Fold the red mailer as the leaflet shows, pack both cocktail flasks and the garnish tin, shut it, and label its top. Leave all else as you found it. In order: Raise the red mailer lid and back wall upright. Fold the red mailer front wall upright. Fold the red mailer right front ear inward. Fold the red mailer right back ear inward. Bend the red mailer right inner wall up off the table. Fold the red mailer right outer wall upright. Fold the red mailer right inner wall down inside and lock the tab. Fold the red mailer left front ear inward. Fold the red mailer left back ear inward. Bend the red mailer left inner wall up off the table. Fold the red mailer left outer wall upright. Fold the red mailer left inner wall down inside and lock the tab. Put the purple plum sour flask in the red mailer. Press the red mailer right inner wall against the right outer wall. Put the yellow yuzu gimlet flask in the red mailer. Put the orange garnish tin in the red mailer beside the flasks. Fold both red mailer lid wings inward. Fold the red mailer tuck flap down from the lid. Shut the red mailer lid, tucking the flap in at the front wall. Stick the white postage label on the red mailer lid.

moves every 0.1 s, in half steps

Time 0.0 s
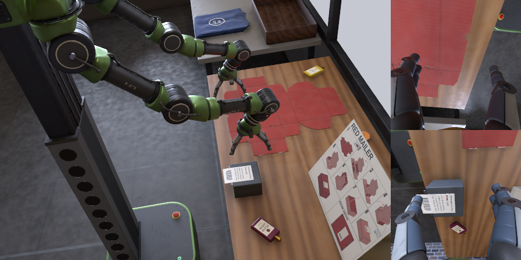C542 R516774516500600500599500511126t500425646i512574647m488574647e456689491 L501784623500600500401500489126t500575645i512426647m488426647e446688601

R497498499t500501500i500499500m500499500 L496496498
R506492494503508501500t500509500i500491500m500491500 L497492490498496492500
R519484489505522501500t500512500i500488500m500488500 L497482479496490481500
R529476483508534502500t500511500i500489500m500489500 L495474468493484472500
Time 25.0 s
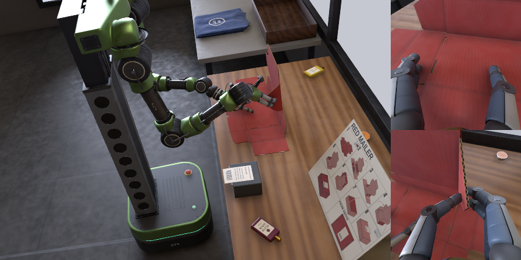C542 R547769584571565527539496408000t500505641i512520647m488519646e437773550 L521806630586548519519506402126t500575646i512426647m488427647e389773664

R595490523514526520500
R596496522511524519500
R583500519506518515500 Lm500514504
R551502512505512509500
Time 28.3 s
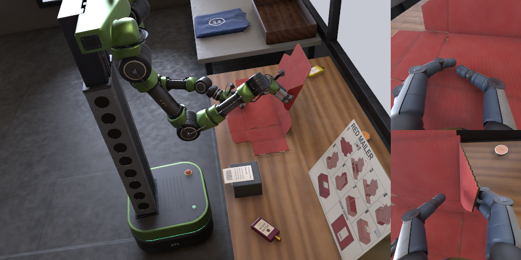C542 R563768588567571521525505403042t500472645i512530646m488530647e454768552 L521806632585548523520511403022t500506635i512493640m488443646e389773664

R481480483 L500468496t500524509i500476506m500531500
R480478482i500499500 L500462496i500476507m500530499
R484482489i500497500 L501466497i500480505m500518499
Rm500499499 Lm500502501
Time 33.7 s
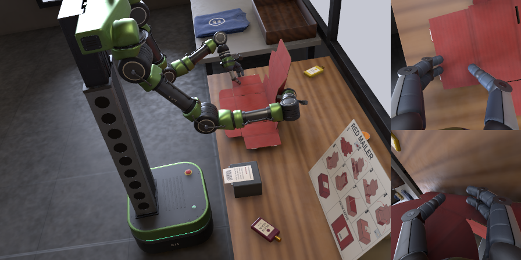C542 R561790598494579561478559422040t500472645i512528646m488528647e475757549 L517805681544590496477507403047t500532645i512468647m488469646e420773666

R447486524473478490500
R446492527470484492500
R444504528465494492500
R444512528464502493500
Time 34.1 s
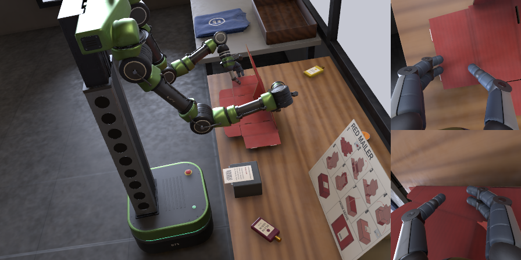C542 R553789601494588547489546412040t500471645i512528646m488528647e469760553 L517805681544590496477507403047t500532646i512468647m488469647e420773666

R448520526463508492500 Lm500499501
R451526524464512493500 Lt500502501
R456536519465516492500
R461544513469518495500
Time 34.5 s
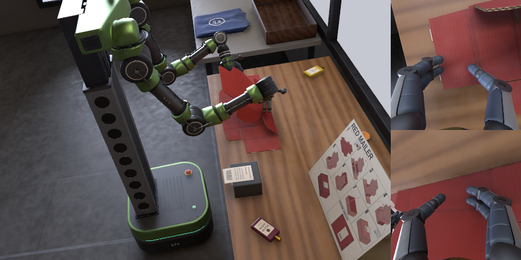C542 R544794604502597524483524404039t500471645i512528646m488527646e459766557 L517805682544590496477507403047t500533646i512468647m488469647e420773666

R469550507479516496500
R474558503490514499500 Lm500499501
R483550503498510501500m500506503 Lt500503501
R489534504m500509505
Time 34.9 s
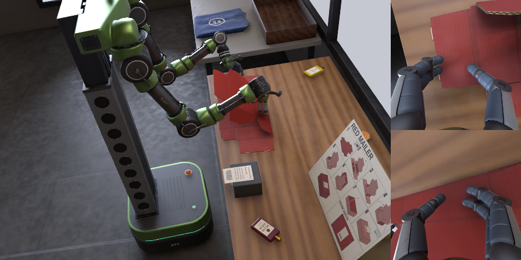C542 R541798604506598516477517404035t500471645i512528646m488519641e453768558 L516805682544590497476508403046t500531645i512468647m488467647e420773666

R497512506503498505500m500513507 Lt500504502
R506492506506490506500m500515507 Lt500505502m500501501
R522472501516486504500m500517507
R534462494525484504500m500517505 Lt500505502m500502501
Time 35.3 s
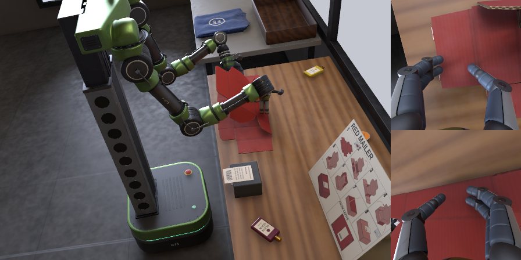C542 R542795605501598522482521404040t500471645i512528646m488529648e456767558 L517805682544590496476508403047t500532645i512468647m488468647e420773666

R543460486535484505500m500513503
R549466481538486506500m500507501 Lt500505502
R554474478539490507500m500503500 Lt500505501m500501500
R556482477538494510500m500499499
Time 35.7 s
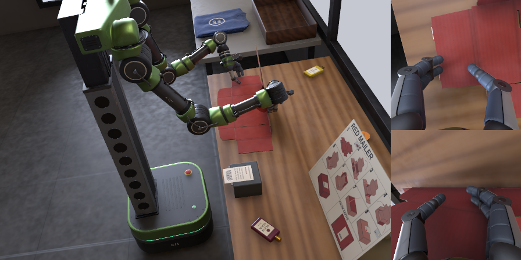C542 R551789602495590543488542410044t500471645i512528646m488537650e466762555 L517805682544590496476508403047t500532645i512468647m488468647e420773666

R559490477538502510500m500496498
R558498476536508509500m500494498 Lt500506502
R541500483523508507500m500493498
hold
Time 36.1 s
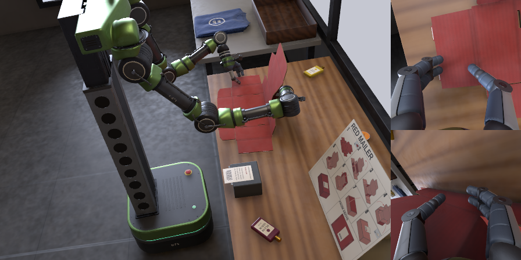C542 R560788598492580560483558420041t500471645i512528646m488530647e475757550 L517805682544590496476508403047t500532645i512468647m488468646e420773666

R504500500503502501500 Lm500502501
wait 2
Lt500506502
hold
R501502502
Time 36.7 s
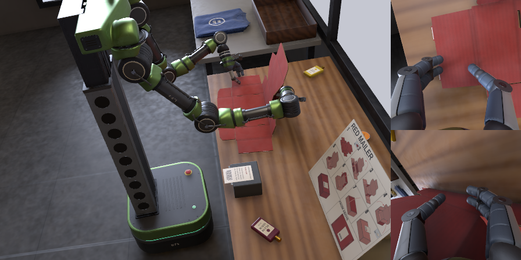C542 R560788598492579560482558421040t500471645i512528646m488529647e475756550 L517805682544590496476508403047t500532645i512468647m488468647e420773666

R502504503
Lt500507502
hold
hold
R499506463499514494500 L494494497t500511502i500496500m500498500
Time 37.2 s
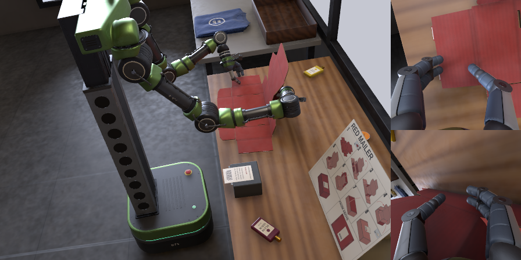C542 R560789598492579560482558421040t500471645i512528646m488529647e475756550 L517805682544590496476508403047t500532645i512468647m488468647e420773666

R500512426498528489500 L487464494t500515501i500494500m500495500
R498514394496534486500 L486444469503496501500t500515501m500494500
R494506383495530484500 L491438441503492501500t500502499
R494502376493522483500 L495456412501490502500t500495499
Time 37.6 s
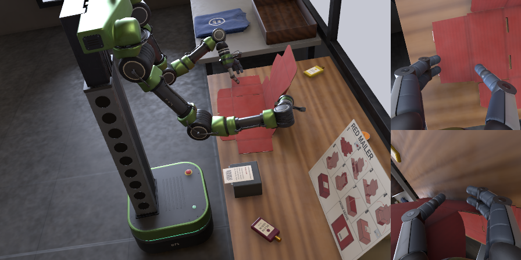C542 R561791583508581559473559424040t500471645i512528646m488528647e465763545 L515798677542591498479508403065t500546647i512463647m488463647e419773665

R494502376490514483500 L504476396499488503500t500493499
R483498385489510485500 L508488387499488503500
R460496400491506489500 L512492386499488503500
R427486434493498495500 L520496388499488503500
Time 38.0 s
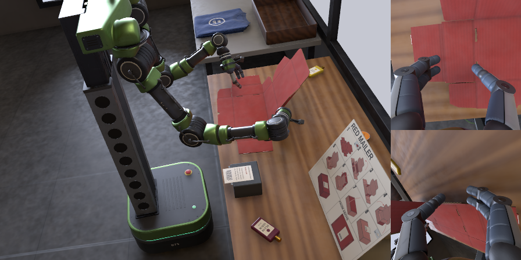C542 R558791561520582553473557422040t500471645i512528646m488528647e459766539 L517794658540591502486508401059t500539646i512463647m488463647e417774661

R395480467494492501500 L530502392498488501500
R377478496494490506500 L543510396498486501500
R373482512494492510500 L554516401498486501500
R379490539494498513500 L559520403497486502500
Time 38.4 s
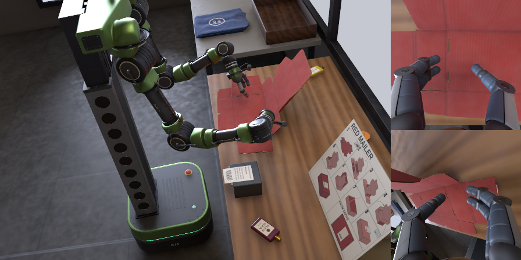C542 R538787558517585551475553419040t500471645i512528646m488528647e445771541 L524796639539592505495508400059t500539646i512463647m488463647e422773658

R388500561491506517500 L559518410498488501500
R393506579490510515500 L539512440498492501500
R397508586489512513500 L518504471
R397508588492512510500
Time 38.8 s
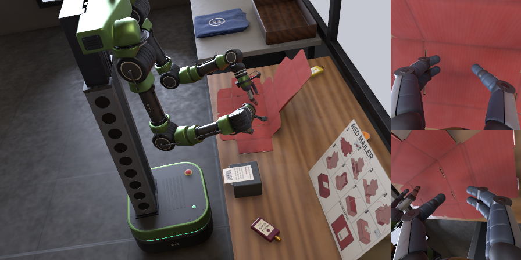C542 R519788570512589544466546418040t500471645i512528646m488528647e426774548 L532798627537593507500507400059t500539646i512463647m488463647e429771654

R397506588492514507500 L498500501
R397508586492512502500
R399508585493512500500
R399510585496510498500
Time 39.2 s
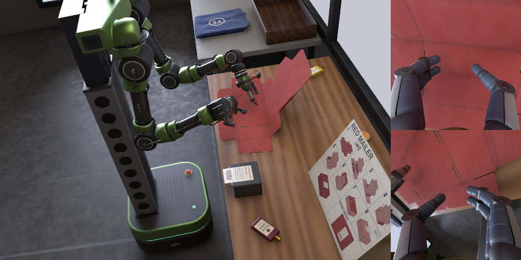C542 R501790585513591538458540418040t500471645i512528646m488528647e404773549 L532798627537593507500507400059t500539646i512463647m488463647e429771654

R399510585499510494500
R401508581499508491500
R408508572501506490500
R435504552
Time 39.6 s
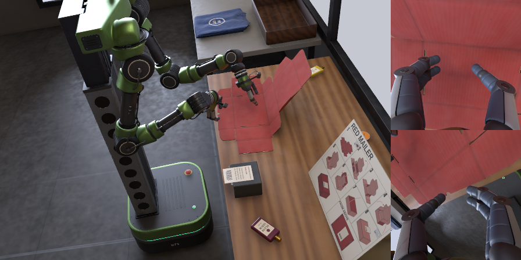C542 R483791600519591536456541420040t500471645i512528646m488528647e386767537 L532798627537593506500507400059t500539646i512463647m488463647e429771654

R463502528
R486500513
R496500505502500499500
hold
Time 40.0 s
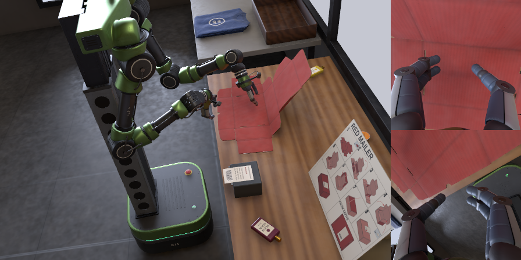C542 R479792604520591537456542421040t500471645i512528646m488528647e384766532 L532798627537593506500507400059t500539646i512463647m488463647e430771654

R497500499
hold
hold
R500500500 L501498502500498500500 B499501499
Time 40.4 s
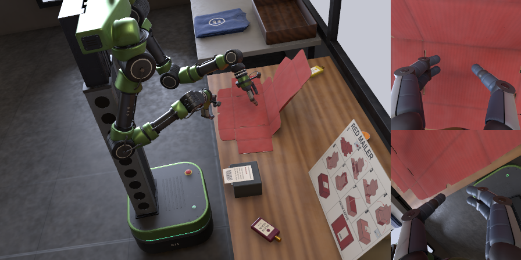C542 R479792603521591537456542421040t500471645i512528646m488528647e384766532 L532798627537593506500507400059t500539646i512463647m488463647e429771654

R504500500500498500500 B498503497
R506498499 L505498504500496500500 B497505494
R509498499500496500500 L506498506 B496506492
R511500498500496500500 L509498507500496500500 B495508490
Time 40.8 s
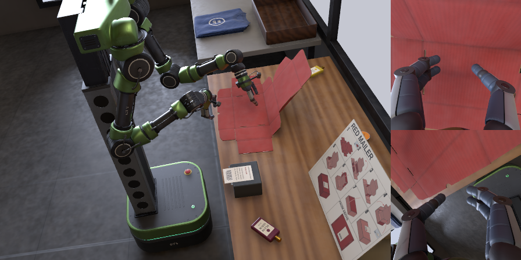C542 R479792603521591537456542421040t500471645i512528646m488528647e382766535 L532798627537593507500507400059t500539646i512463647m488463647e430771655

R515500498500494500500 L511500507500494500500 B494510489
R519500496499494498500 L514500508500494500500 B493511488
R521498497500494500500 L514500508499494498500 B493511486
R523498496500494500500 L514498508499494498500 B492512485
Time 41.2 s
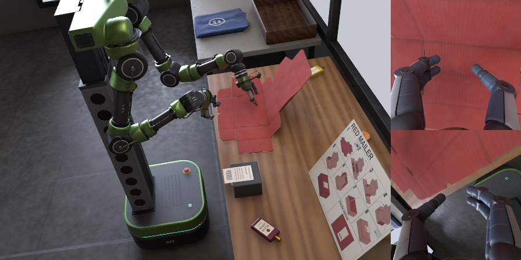C542 R479792603521591537456542421040t500471645i512528646m488528647e379768543 L532798627537593506500507400059t500539646i512463647m488463647e430770658

R523498496500492500500 L516498507500492500500 B492513485
R522500494499492498500 L517498509500492500500 B492513485
R523500496500492500500 L517498509500492500500 B492513485
R523500496500494500500 L517500509500492500500 B492513485
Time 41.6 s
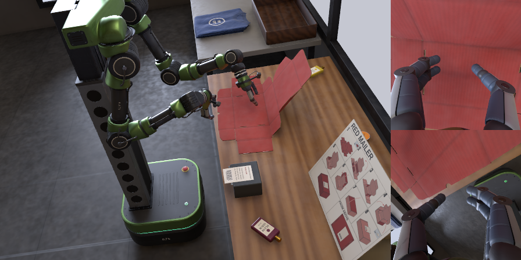C542 R479792604521591537456543421040t500471645i512528646m488528647e377770552 L532798627537593506500507400059t500539646i512463647m488463647e430769661

R520498495500494500500 L516498507 B493512486
R519498496500494500500 L514498508502494499500 B493510487
R516500495500494500500 L513498506502494499500 B494509489
R514500496500494500500 L509498504 B495508491
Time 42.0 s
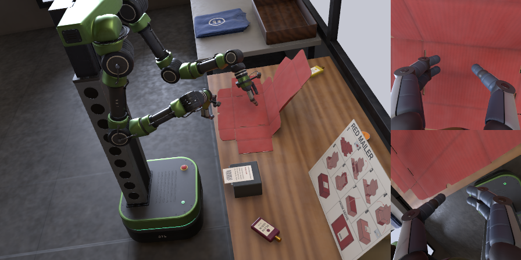C542 R479792604521590537456543421040t500471645i512528646m488528647e377772559 L532798627537593507500507400059t500539646i512463647m488463647e431769663

R511498496 L506498503500496500500 B496506493
R508498498 L505500504 B497504495
B499502497
R500500500
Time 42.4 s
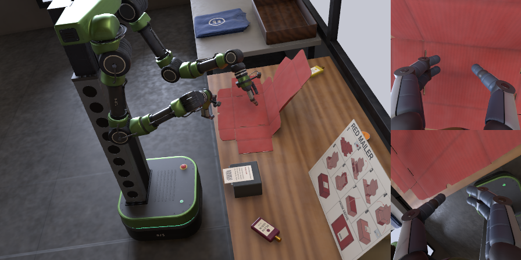C542 R479792603521591537456542421040t500471645i512528646m488528647e377772562 L532798627537593507500507400059t500539646i512463647m488463647e431768664

R500500500
hold
hold
hold
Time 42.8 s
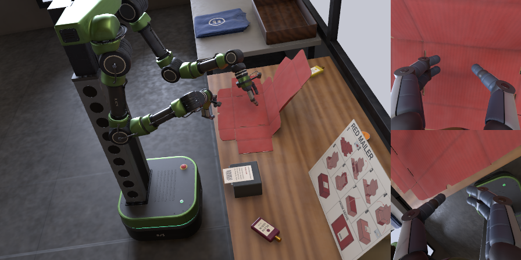C542 R479792603521591537456542421040t500471645i512528646m488528647e377772562 L532798627537593507500507400059t500539646i512463647m488463647e432768664

R499530498 L497524499500498500500
R501558497500498500500 L497550499499498498500
R498568497 L496558500499498498500
R499556498 L497546502
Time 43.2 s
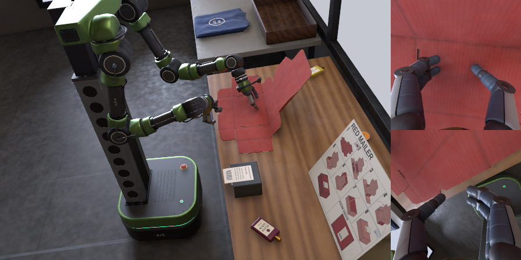C542 R480800603520591537456542421040t500471645i512528646m488528647e376772562 L532805626538592507501507400059t500539645i512463647m488463647e430769665

R504534500 L497528502
R512516500
R518504499
R516502500 Lt500502501
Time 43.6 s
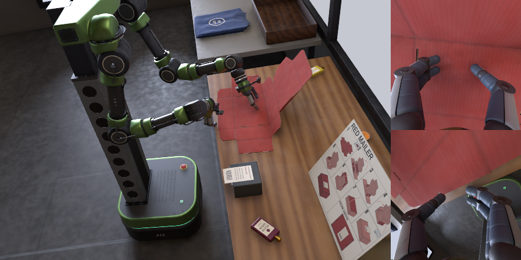C542 R481804603521591537456543421039t500471645i512527646m488528647e377772562 L532805626539592506501506400058t500537645i512463647m488462646e429769665

R513500502
R507496500 Lm500501501
R505490501i500502501 Lt500503501
R504486500502498499500
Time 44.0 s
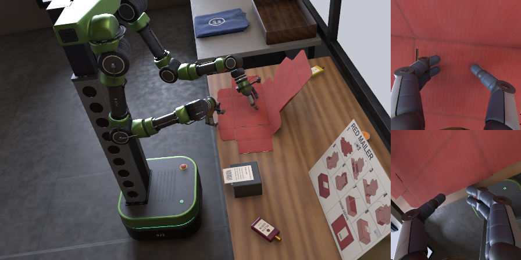C542 R482803603520591537456543421040t500471645i512528647m488528647e378772562 L532805626539592506501506400058t500538645i512463647m488462646e429769665

R498488501
R491494501i500499500
R487506501 Lt500504501m500502501
R488516500498500501500 Lt500504502
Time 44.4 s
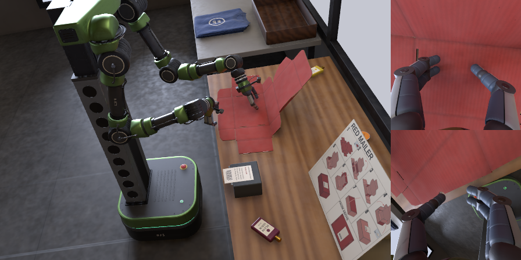C542 R481802603521590538457543421040t500471645i512528647m488528647e377772562 L532805626539592506501506400058t500538645i512463647m488462646e429769665

R498516501
R509508499
R514502501 Lt500504501m500502501
R514502501 Lt500505501
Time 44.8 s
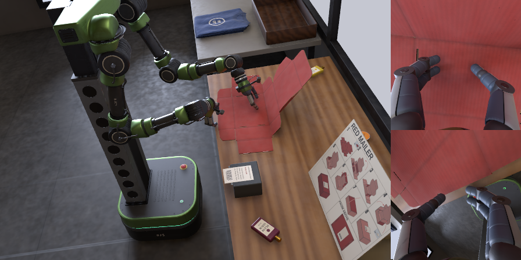C542 R482804603520591537457542420039t500471645i512527646m488528647e377772562 L532805626539592505501505400058t500538646i512463647m488462646e429769665

R510502501i500502500
R507500500499500498500
R504492500501500490500
R504480500502500480500
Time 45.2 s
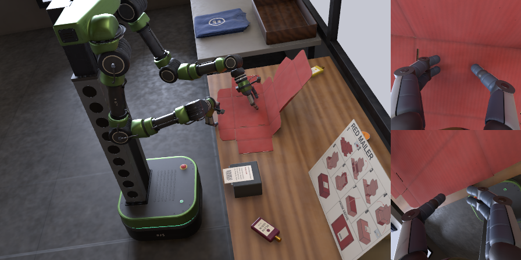C542 R482803603523590537458544420040t500471645i512529647m488528647e378772562 L532805626539592505501505400058t500538646i512463647m488463646e429769665

R508468498504500472500 Lt500505501
R512458497505500469500i500499500 Lm500501502
R521448497506500471500i500497500
R533440497505500474500i500495500 Lm500500502
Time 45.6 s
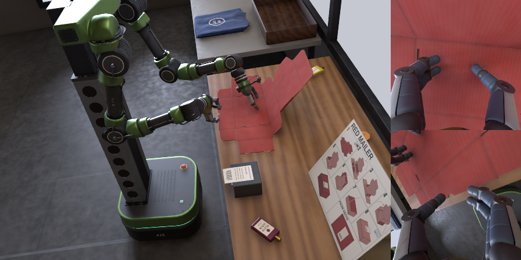C542 R485795603538583540467553422041t500471645i512529647m488528647e373771562 L532805626539592506502506400059t500539646i512463647m488463647e429769665

R547444498502498480500i500498500
R564448499501498486500 Lm500499501
R583466500499500491500
R595486500499500494500 Lt500504500
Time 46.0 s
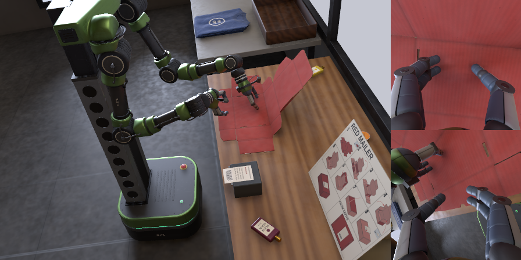C542 R497787602545579541472556422040t500471645i512528647m488528647e381773563 L532805626539592506502506400059t500539646i512463647m488463647e429769665

R599510500 Lm500498501
R594528498
R578542498 Lm500498501
R560546500
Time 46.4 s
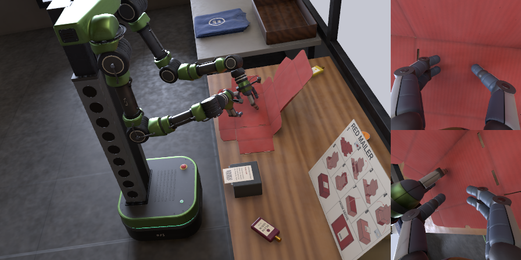C542 R513792602546579541473556422040t500471645i512528647m488528647e397775564 L532805626539592506502506400059t500539645i512463647m488463647e429769665

R535532500 Lm500498501
R516516500
Lm500498501
hold
hold
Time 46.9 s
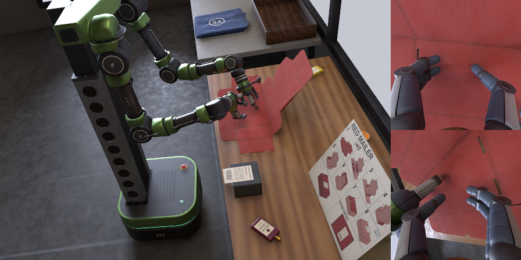C542 R516795602546579541472556422040t500471645i512528647m488528647e400775564 L532805626539592506502506400059t500539645i512463647m488463646e429769665

R472476500t500491500i500508500m500508500 Lt500505501
R443454501t500483500i500516500m500516500 Lm500497501
R418448502
R408460501501500502500
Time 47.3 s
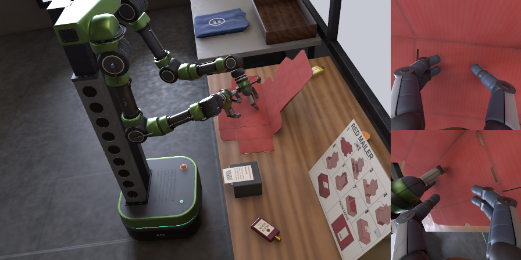C542 R508789602546579541473556422065t500458645i512540647m488540647e393774563 L532805626539592506502506400059t500539645i512463647m488463646e429769665

R408476494497496506500 Lm500497502
R417484481489492513500 Lt500505502
R436486466482488520500
R455486447474484522500
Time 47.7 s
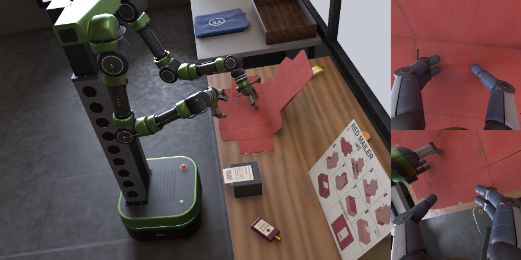C542 R492785599539584538472550418072t500455645i512544647m488544647e383773564 L532805626539592506502506400058t500538646i512463647m488463647e429769665

R475496422470484515500 Lt500505501
R489508398466484506500
R497518384466488497500 Lm500496501
R501522379466488490500
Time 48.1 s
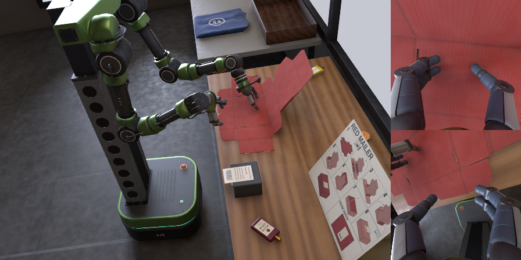C542 R488786583532592524478532408072t500455645i512544647m488544647e388774565 L532805626539592506502505400058t500538646i512463647m488463647e429769665

R503524382467490487500
R504524391470490488500 Lt500506500
R503518422479494492500
R504510456488496495500
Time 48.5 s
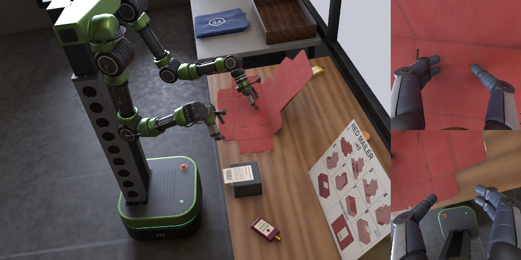C542 R488790563538592510485517403072t500455645i512544647m488544647e389774567 L532805626539592506502506400059t500539646i512463647m488463647e429769665

hold
hold
R502502499
Lm500495501
hold
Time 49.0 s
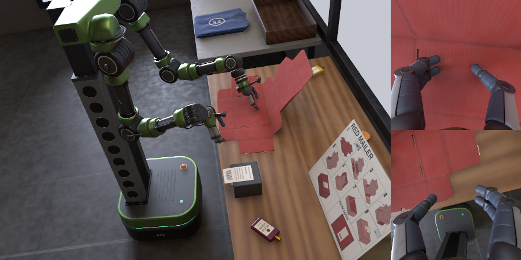C542 R489790561539592508486515402072t500455645i512544647m488544647e390774567 L532805626539592506502506400059t500539645i512463647m488463646e429769665

R498502508501502502500t500504500i500496500m500496500
R484506540513506506500t500512500i500488500m500488500 L486526504
R467512575524512514500t500512500 L479526503
R455516601532516516500t500512500i500488500m500488500 L470526504t500506501
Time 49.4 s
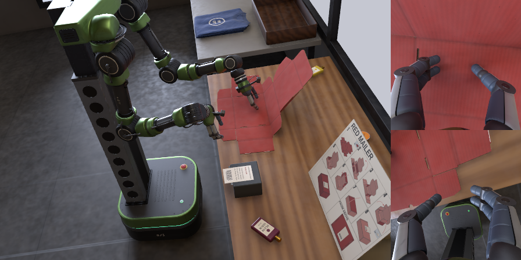C542 R485792569535593515480523405052t500465645i512534647m488534647e386774567 L532805626540592506502506400060t500539645i512463647m488462646e429770665

R448516609536516518500t500503500i500498500m500498500 L463526503
R446516610536516518500t500508499i500494499m500494499 L460526503
R448516609536516518500t500502500i500498500m500498500 L461526504t500502501m500498501
R451518605536516518500t500507499i500493499m500493499 L463526503t500495500i500503500m500504500
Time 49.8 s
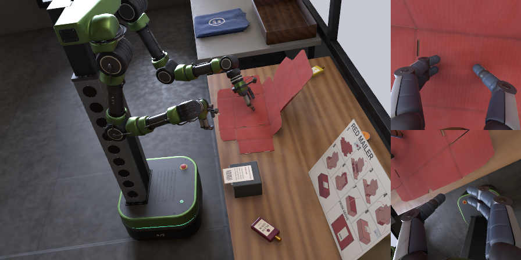C542 R476795590526591532467540414041t500471645i512529647m488529647e374771567 L527805626540591506502505400064t500542646i512463647m488459647e425771666

R454516596532516516500t500500501i500499500m500498500 L463526503t500488498i500508499m500510499
R468512568523512512500 Lt500481497i500512498m500515498
R483506538515506505500 Lt500483497
R495502515t500499500 Lt500492499i500502500m500510500
